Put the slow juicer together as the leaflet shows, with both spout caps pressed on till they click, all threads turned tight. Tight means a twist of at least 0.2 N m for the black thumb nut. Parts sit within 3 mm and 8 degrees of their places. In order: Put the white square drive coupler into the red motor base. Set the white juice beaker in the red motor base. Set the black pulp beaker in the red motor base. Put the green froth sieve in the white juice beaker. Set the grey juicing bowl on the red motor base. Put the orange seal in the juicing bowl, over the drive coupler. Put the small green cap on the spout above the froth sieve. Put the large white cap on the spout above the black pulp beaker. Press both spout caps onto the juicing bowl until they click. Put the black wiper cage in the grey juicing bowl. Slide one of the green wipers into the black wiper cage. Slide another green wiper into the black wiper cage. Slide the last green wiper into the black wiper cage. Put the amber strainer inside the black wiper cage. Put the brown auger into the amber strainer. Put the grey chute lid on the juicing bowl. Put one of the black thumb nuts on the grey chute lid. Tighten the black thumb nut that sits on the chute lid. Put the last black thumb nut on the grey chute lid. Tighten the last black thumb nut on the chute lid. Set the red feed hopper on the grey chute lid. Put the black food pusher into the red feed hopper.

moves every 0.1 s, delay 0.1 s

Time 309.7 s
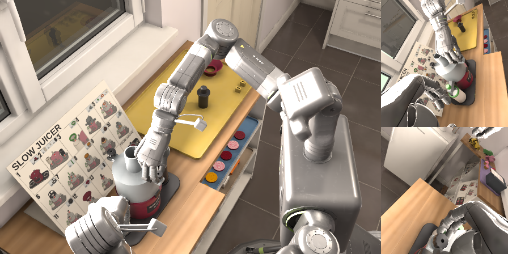C548 R478735418501600500450500414019t515528624i524563625m505562625r490543556l478542551e523688510 L464703356500600501507501400032t515477624i524430625m506430625r490460566l478461559e506708300

R501500501500515500500t501521494i499490497m500492497e506484497
R501499501500519501500t502524492i498488496m500491496
R501500500500519501500t503525491i497487496m500489495
R501500500500519501500t503523492i498489496m500490496
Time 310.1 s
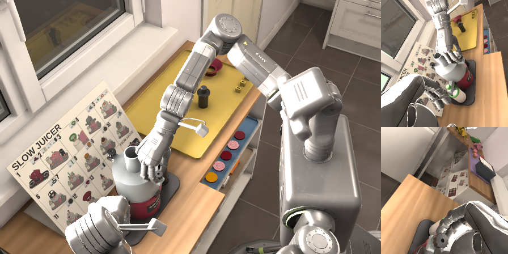C548 R479735418500600500433500426018t514529624i525563625m506561625r490543556l478542551e525683509 L464703356500600501507501400032t515477624i524430625m506430625r490460566l478461559e506708300

R501500501500521500500t503518494i498491497m500493497
R502500500500530500500t504520494i498490497m500492497e504475481
R502500500500541500500t504522493m500491496
R502500500501549500500t504524492i498488496m500490496e501466458
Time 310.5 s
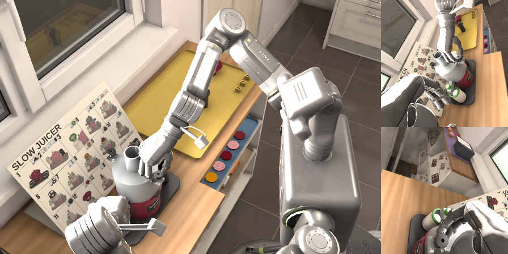C548 R479735418500600500411500454018t514529624i525563625m506561625r490543556l478542551e527675505 L464703356500600501507500400032t515477624i524430625m506430625r490460566l478461559e506708300

R502501500500554500500t504523492
R502501500500557500500i497489496m500491496e497473442
R501501500500558500500t505522493
R501501500501558499500e494488439
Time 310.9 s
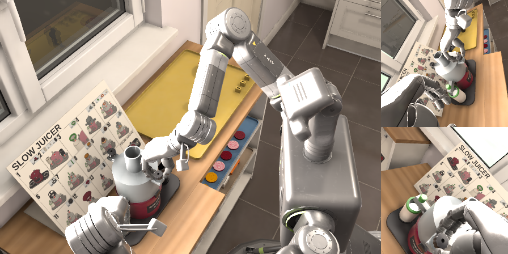C548 R479735418500600499404500528018t513529624i524562625m506561625r490543556l478542551e527663487 L464703356500600501507501400032t515477624i524430625m506430625r490460566l478461559e506709300

R501501500500558499500
R501500500500558500500e483513454
R500501500500557500500t506524492e470533471
R500501500500558499500e462549481
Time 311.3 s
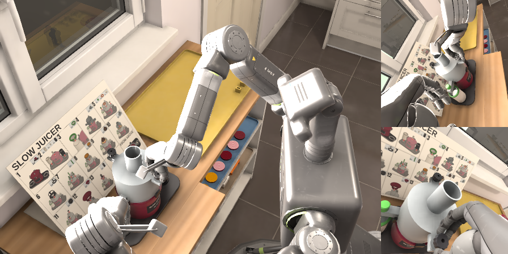C548 R479735418499600500453500588018t514529624i524562625m506562625r490543556l478542551e523662466 L464703356500600501507501400032t515477624i524430625m506430625r490460566l478461559e506709300

R500501501500558499500
R500501501500553499500m499489496e488520477
R501501501500544499500e501501477
R502501501500539499500t507525492e513486469
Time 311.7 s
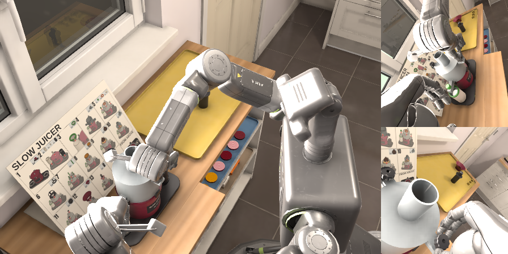C548 R479735418500600501527499596018t513529624i524562625m506562625r490543556l478542551e513675458 L464703356500600501507501400032t515477624i524430625m506430625r490460566l478461559e505708300

R501501501499530500500e518481468
R500500501499517501500
hold
Rt504523492i498488497
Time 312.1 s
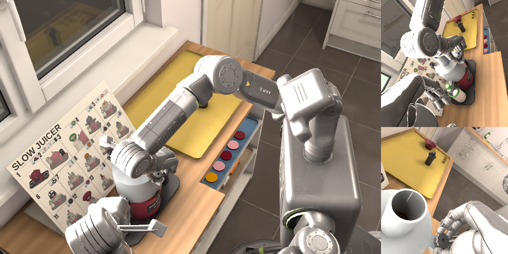C548 R479735418499600501558499581018t515529624i524563625m505562625r490543556l478542551e519669448 L464703356500600501507501400032t515477624i524430625m506430625r490460566l478461559e506708300

R500501501
hold
Rt503516495i499492497m500493497
Rt501505499i500498499m500498499
Rt500499500i500501500m500501500
Rt500499500i500501500m500501500
R501501501499494499500t501498500i500502500m500501500
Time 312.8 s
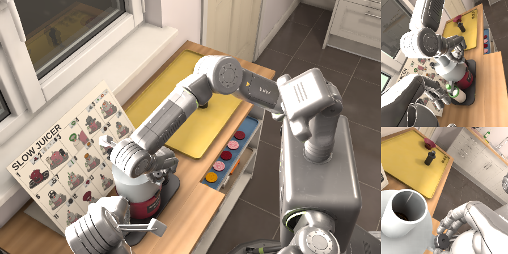C548 R479735418500600501558499581021t514527624i524564625m505563625r490543556l478542551e518669448 L464703356500600501507501400032t515477624i524430625m506430625r490460566l478461559e505708300

R501501501499475499500t501498500i500502500m500502500e497501512
R502499501499454499500t500494500i500506500m500507500r500499502l500499501e491506528
R502498500499443499500t500495500m501508500r500498504l500499503e486514541
R502498500499441500500t500498500m501505500r500497505l501498506e487515541
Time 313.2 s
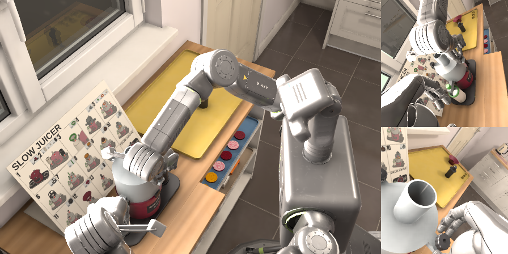C548 R479736418501600500519499598030t515523624i524568625m505568625r490542557l478541551e517670453 L464703356500600501507501400032t515477624i524430625m506430625r490460566l478461559e505708300

R501497500500442501500r500499506e505492532
R501498500500441501500l500500502e516479530
R502498500500441501500i500501500r500501503l500500502
R502499501500443500500r500500502l501499502
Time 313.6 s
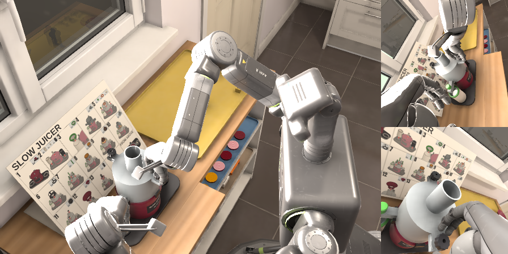C548 R479736418501600500441500580033t515522624i524571625m506572625r490541563l478540556e518669468 L464703356500600501507501400032t515477624i524430625m506430625r490460566l478461559e505709300

R501499502500443500500r500500502l501499503
R500499503500443500500
R501499502499442500500r500500501
R501499501499442500500e507531553
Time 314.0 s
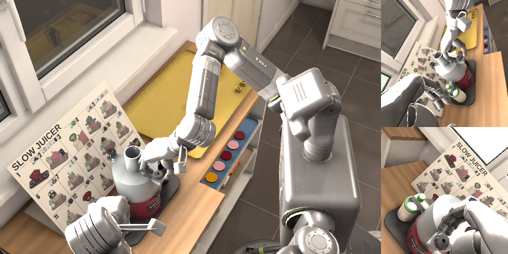C548 R479735418500600501401500512034t515522624i524571625m506572625r490541566l479539559e520672489 L464703356500600501507501400032t515477624i524430625m506430625r490460566l478461559e505709300

R501499501500445500500
R501500502500448500500
R500500502499451500500e501533525
R500500501499452499500
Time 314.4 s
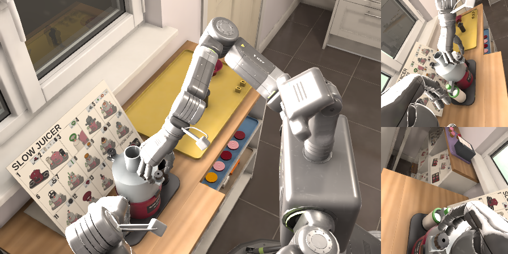C548 R479735418499600501420500440034t515522624i524571625m506572625r490541566l479539559e523684507 L464703356500600501507501400032t515477624i524430625m506430625r490460566l478461559e506709300

R500499501499452499500e486549506
R500499501500450499500e478559495
R500501502500448499500
R501501501500445499500
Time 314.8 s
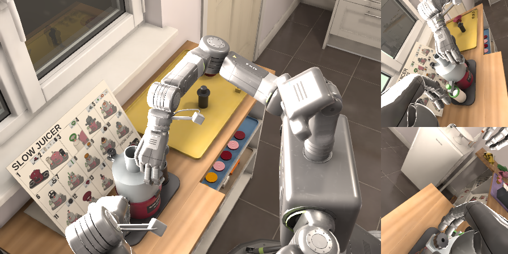C548 R479735418500600501476500403034t515522624i524571625m506572625r490541566l479539559e518702510 L464703356500600501507501400032t515477624i524430625m506430625r490460566l478461559e506708300

R501499500500442500500
R501499499500441500500
R501499499500440500500e478499448
R502500500500441500500e484483450
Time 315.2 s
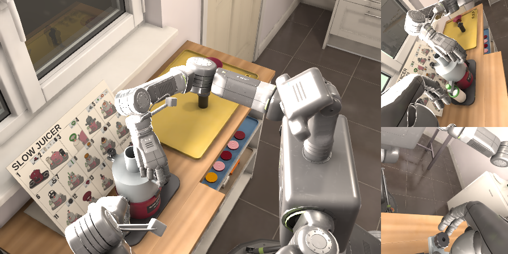C548 R478735418500600499554500416034t515522624i524571625m506572625r490541566l479539559e509712496 L464703356500600501507501400032t515477624i524430625m506430625r490460566l478461559e506709300

R502499501501446500500e490470453
R501498501501467500500
R501498501501487500500
hold
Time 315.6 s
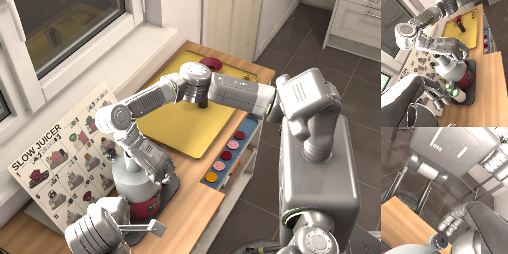C548 R479735418501600499592499461034t515522624i524571625m506572625r490541566l479539559e504704479 L464703356500600501507501400032t515477624i524430625m506430625r490460566l478461559e506708300

R501499502
Rm501499500
Rt500506500i500494500m501494500
Rt500510500i500489500m500489500
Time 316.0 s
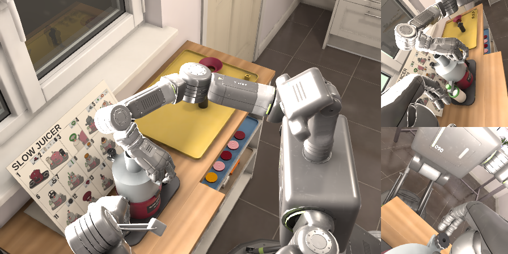C548 R479735418501600500592499462033t515523624i524571625m506571625r490541566l479539559e504704479 L464703356500600501507501400032t515477624i524430625m506430625r490460566l478461559e506708300

Rt500508499i499496500m500496499r500500499l500500499
Rt500499500i500499500m500498500r500499500l500501500
Rt501509498i499495499m500495498r500500499l500500499
Rt502520494i498488497m499489496r500500497l500501498
Rt503529489i498485495m499485494
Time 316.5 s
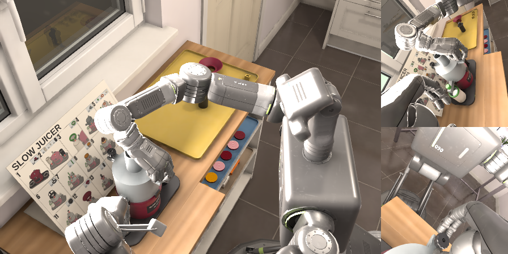C548 R479735418501600500592499462021t515528624i524565626m507565626r490540566l479539559e504704479 L464703356500600501507501400032t515477624i524430625m506430625r490460566l478461559e506709300

Rr500500497l501501497
R501499501500514501500t503528489i498485495m500486494r500500497
R501499501500537501500t503527490i497486495l501501498e509497534
R501499502500553501500t503526490r500500497l500500498
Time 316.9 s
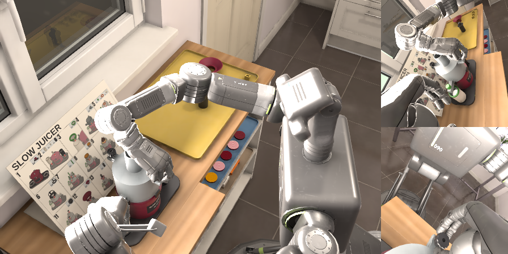C548 R479736418500600500590500456017t515530624i524563625m506563625r490540562l479540556e504704480 L464703356500600501507501400032t515477624i524430625m506430625r490460566l478461559e506708300

R501499503499559500500t503524491i497487496m499487495l500500498e521494553
R501499502499560500500t503523492i498488496m499488495r500501497l500500498
R501499502499559500500t503522492l500501498e527483543
R501499501499556501500t502520493i498488496m499489495
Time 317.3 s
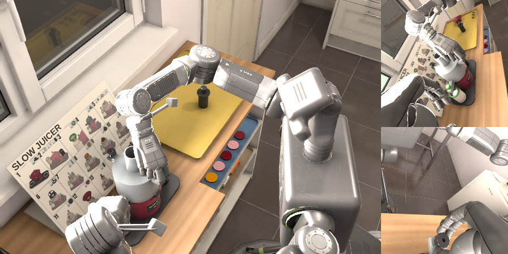C548 R479736418500600501534501406018t515530624i524564625m506563625r491541559l479540553e512702500 L464703356500600501507501400032t515477624i524430625m506430625r490460566l478461559e506709300

R501499501499553501500i498489497m499489496r499501498l500501499e528464523
R501499501499550501500m500490496l500501499
R501498501499548501500r499501499e522454499
R501499501499546500500r500501499
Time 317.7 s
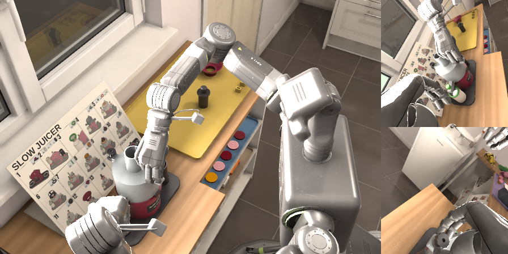C548 R479736418500600500461500408018t515530624i524564626m506563625r490542556l478542551e523688510 L464703356500600501507501400032t515477624i524430625m506430625r490460566l478461559e506709300

R501499500500545500500
R501499500500547500500e510459471
R501499500500548500500
R501499500500553500500e503464453
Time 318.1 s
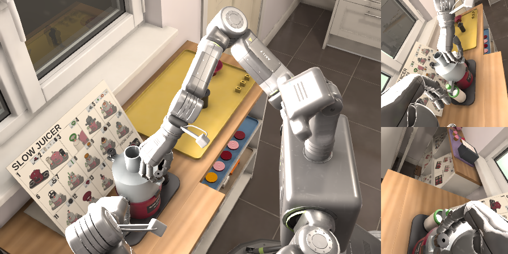C548 R479736418500600500414500450018t515530624i524563626m506563625r490543556l478542551e529672503 L464703356500600501507501400032t515477624i524430625m506430625r490460566l478461559e506709300

R501499500500557500500
R501499500500558500500e498475439
R500499500500559500500t502520494
R500499501500559500500
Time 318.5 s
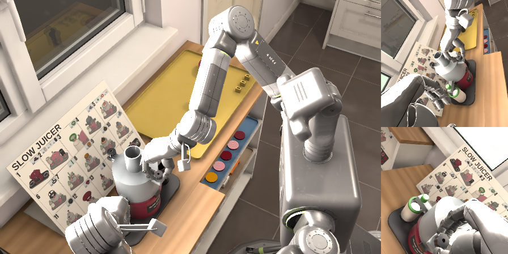C548 R479736418500600500403500524018t515530624i524563626m506563625r490543556l478542551e529659482 L464703356500600501507501400032t515477624i524430625m506430625r490460566l478461559e506709300

R501499501500559500500e485508451
R501499500500559500500e473526465
R501499500499559499500t503520494i499492497m499492497e463543478
R501500500499560499500e462551486
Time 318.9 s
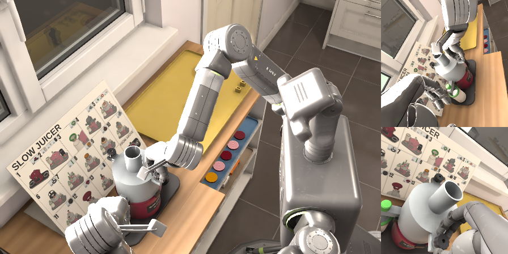C548 R479736418499600500451499587018t514529624i524562626m506563625r490543556l478542551e523662463 L464703356500600501507501400032t515477624i524430625m506430625r490460566l478461559e506708300

R501500501499557499500t503519494
R501500501500549499500e492515480
R502500501500541499500t504520494e506494475
R502500501500536499500t505521493m500491496e518481466
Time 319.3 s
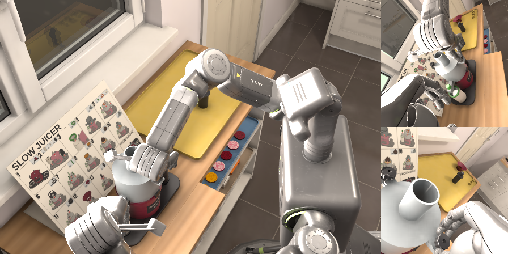C548 R479736418500600501526500597018t513529624i524562625m506563625r490543556l478542551e513675457 L464703356500600501507501400032t515477624i524430625m506430625r490460566l478461559e506708300

R501499501499525499500e517483471
R500499500498512500500i498491497
R501499501t504522493i498489497m500490496
Rt503522492i498488496m500489495
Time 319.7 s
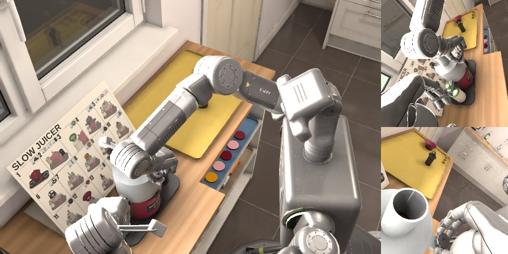C548 R479736418500600501558499582018t515530624i524563625m506563625r490543556l478542551e519669447 L464703356500600501507501400032t515477624i524430625m506430625r490460566l478461559e506708300

R501499501t503523492
Rt502514496i499493498m500493498
Rt500502500i500499500m500499500
Rt500499500i500501500m500501500
Rt500499500i500502500m500502500
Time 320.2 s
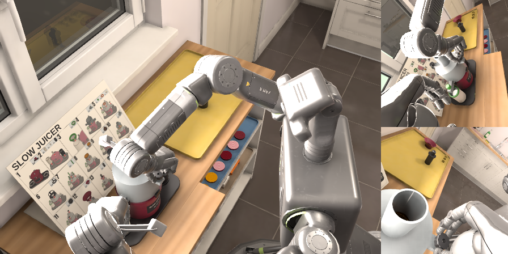C548 R479736418500600500558500581020t514528624i524563626m506564626r490543556l478542551e519669448 L464703356500600501507501400032t515477624i524430625m506430625r490460566l478461559e506708300

R501500500500492500500t500499500i500502500m500502500e499502502
R502500501500471500500t501498500i500503500m500502500e495503516
R502500501500453499500t501494500i499506500m500506500r500499502l500499502e489509530
R502498501500444500500r500499503l500499503e485515539
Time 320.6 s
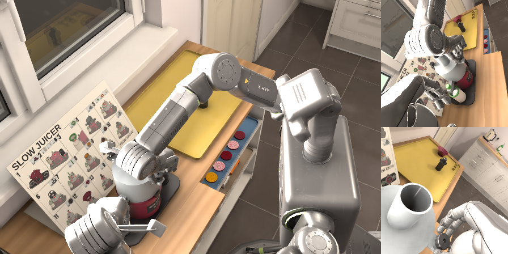C548 R479736418500600500536500593025t515526624i524566626m506567626r490543556l478542551e518670450 L464703356500600501507501400032t515477624i524430625m506430625r490460566l478461559e505709300

R501498500500443501500t500497500r500498507l501498505e488515539
R500498500499444501500l500499503e505492531
R501499500500444500500r500499503l501498504e517478529
R502498501501443500500r500500502
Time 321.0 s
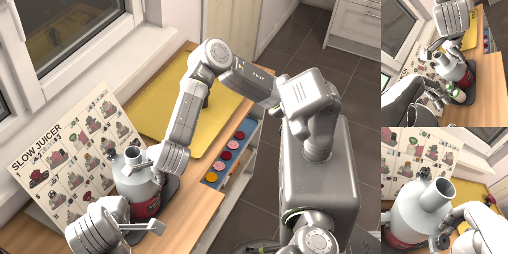C548 R478736418500600500458500591034t515522624i523571626m506572626r490540562l478540556e515672465 L464703356500600501507501400032t515477624i524430625m506430625r490460566l478461559e506708300

R502499501500443500500m501500500r500500502l501499503
R501498502499444500500r500500502
R501499503499444500500r500500502
R501500502500444500500
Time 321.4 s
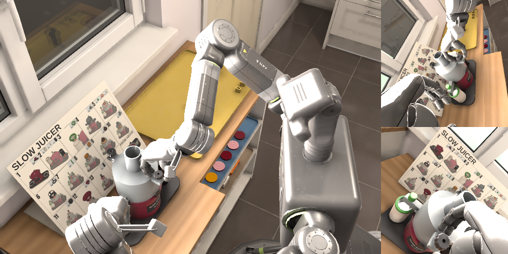C548 R479736418501600500405500532034t515522624i523571626m507571626r490540565l479539559e520670483 L464703356500600501507501400032t515477624i524430625m506430625r490460566l478461559e505709300

R501499501500444500500e507528550
R501499501500446500500
R501499501499449500500e506530536
R500500502499452500500
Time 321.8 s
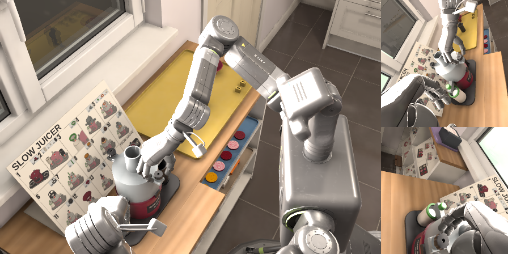C548 R479736418500600501410500457034t515522624i523571626m507571626r490540566l479539559e522680503 L464703356500600501507501400032t515477624i524430625m506430625r490460566l478461559e506709300

R500500502499454499500e498530517
R500500501499454499500e494529509
R500499501499453500500
R500499501500451500500
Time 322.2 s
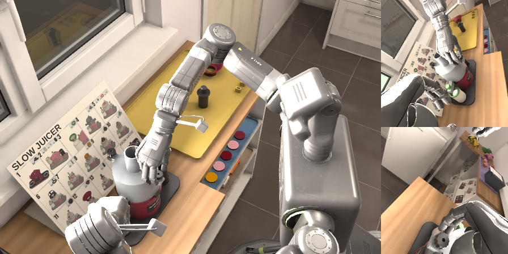C548 R479736418500600500455500411034t515522624i523571626m507571626r490540566l479539559e522692511 L464703356500600501507501400032t515477624i524430625m506430625r490460566l478461559e506709300

R501500500500448500500e477527478
R501500500500445500500
R501499500500443500500
R501499501500443500500e475510453
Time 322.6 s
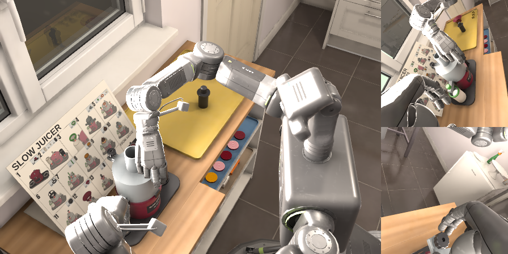C548 R479736418500600500526500404034t515522624i523571626m507571626r490540566l479539559e514703504 L464703356500600501507501400032t515477624i524430625m506430625r490460566l478461559e506709300

R501499500500442500500
R501499500501450500500
R502499500501469500500e491497468
hold
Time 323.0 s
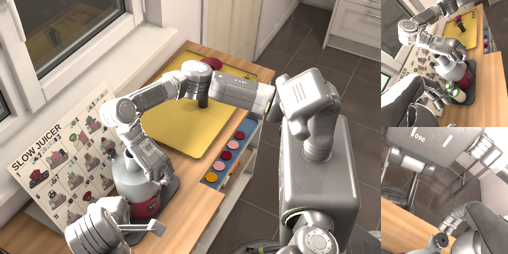C548 R478736418501600499584499446034t515522624i523571626m507571626r490540566l479539559e505707485 L464703356500600501507501400032t515477624i524430625m506430625r490460566l478461559e506709300

R501499503
hold
hold
hold
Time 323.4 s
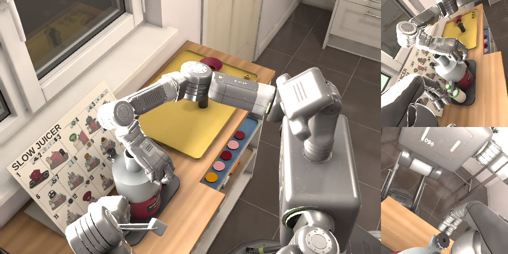C548 R479736418500600499586499450034t515522624i523571626m507571626r490540566l479539559e505706482 L464703356500600501507500400032t515477624i524430625m506430625r490460566l478461559e506708300

Rt500504500i500495500m500495500
Rt500510500i500494500m500494500
Rt500510500i500494500m500494500
Rt500505500i500494500m500494500
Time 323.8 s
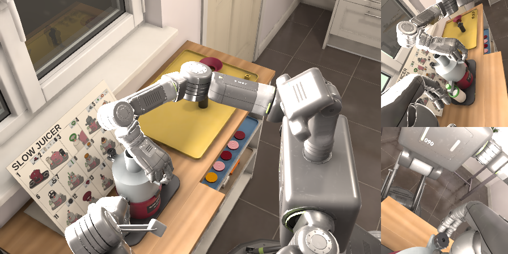C548 R479736418500600500586500450023t515528625i523566626m507567626r490540566l479539559e505706482 L464703356500600501507501400032t515477624i524430625m506430625r490460566l478461559e506708300

Rt501504499i500496499m500497499
Rt502515495i499492497m499492496r500500498l500501498
Rt503525490i498488495m499489494r500500497l500500497
R501499501500504500500t502523491r500500497l501500497
R501499501500522500500t503525491i498487496m500489496r500500497l501501498
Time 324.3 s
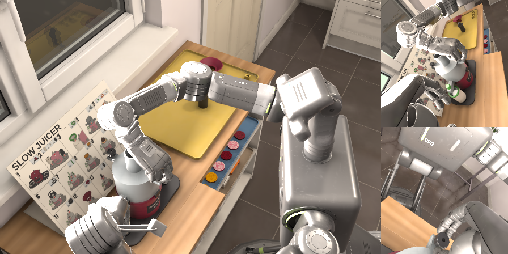C548 R478736418500600500586500450018t515530624i524564625m506564625r490540564l479539558e505706482 L464703356500600501507501400032t515477624i524430625m506430625r490460566l478461559e506708300

R502499501500543501500t503526490i498486496m499488495r500500497l501501498e512500539
R502499502500555501500i498486495r500500497l500500498
R502499502499557500500r500500497l500500498e523491548
R501499501499558500500t504525490m500488495l500500498
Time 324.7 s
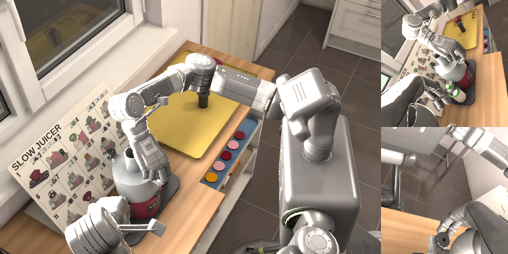C548 R479736418499600501553501415017t514531624i524564625m505564625r490540560l479540555e509706495 L464703356500600501507501400032t515477624i524430625m506430625r490460566l478461559e506709300

R501499501499557500500i497487496r500501498l500501498
R501499500499554501500e525469525 Le500500500
R501499500499550501500t503524491r500501498l500501499e524460515
R501499500499547500500
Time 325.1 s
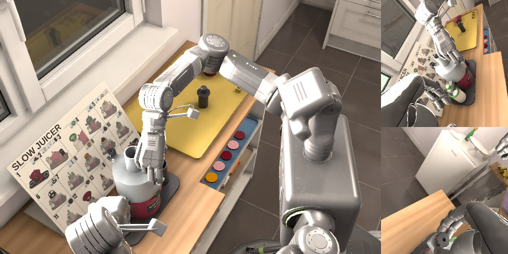C548 R479736418500600501477501403018t515531624i524564625m506564625r490541558l479541552e519697509 L464703356500600501507501400032t515477624i524430625m506430625r490460566l478461559e506709300

R501499500499546500500
R501499500500547500500t502523491m500489496r499501499l500501499e510460484
R501499500500548500500
R500499500500550500500
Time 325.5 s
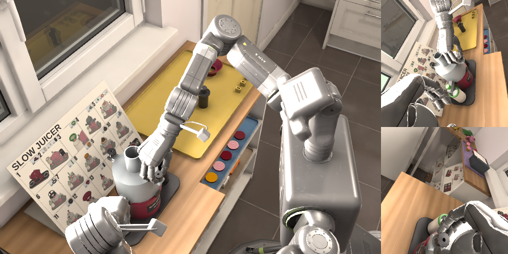C548 R479736418500600500423500436018t515531624i523564625m506564625r490541556l478541551e525681508 L464703356500600501507501400032t515477624i524430625m506430625r490460566l478461559e506708300

R500499500500552500500t502523492i499487496m500490496r500501500e497468457
R500499500500555500500i499488496
R500499501500557500500t502523492m500491496e495475443
R500499501500558500500t503523492i498490496
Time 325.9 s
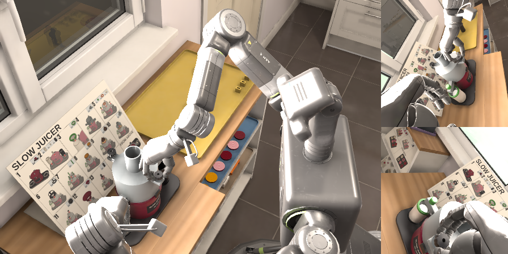C548 R479736418500600500400500502018t514530624i524563625m506563625r490542556l478542551e525668492 L464703356500600501507501400032t515477624i524430625m506430625r490460566l478461559e506708300

R500499501500558500500
R501499501500558500500e492497446
R501499501500558500500e486510454
R501499500500558500500e474531469
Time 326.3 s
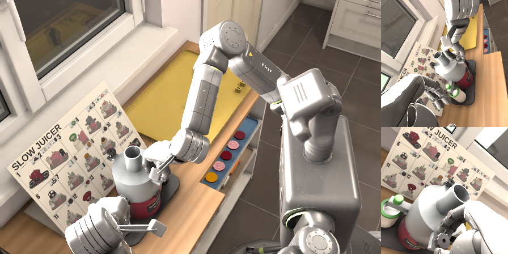C548 R479736418500600500433500574018t513530624i524562625m506563625r490543556l478542551e522664470 L464703356500600501507501400032t515477624i524430625m506430625r490460566l478461559e506708300

R501500500500558499500t505524491i498490497e469544480
R501500501499557498500e481529477
R501499501500551499500t506525491i498489497m499489496e495511477
R502499501500543499500e505495475
